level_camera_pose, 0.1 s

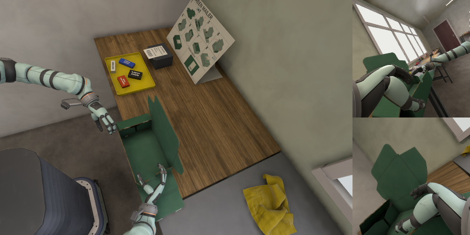R -2 703 181, -44 3 90, 89 -9 44, 68, tips 12 -1 105, 18 79 105, 4 80 105. L -183 673 324, 28 78 -56, -75 54 37, 51, tips 13 -8 105, 18 -71 105, 3 -71 105. Base. Camera 1557, 12 85 51, 99 -14 0
R499676295456503590589491544068t500500500i500500500m500500500 L454668331528578444425554537051t500500500i500500500m500500500 B500500500

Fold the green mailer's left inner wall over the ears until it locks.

R499676295456502590589491544068t497499500m499499500 L454670336545573449439567542050t500499500
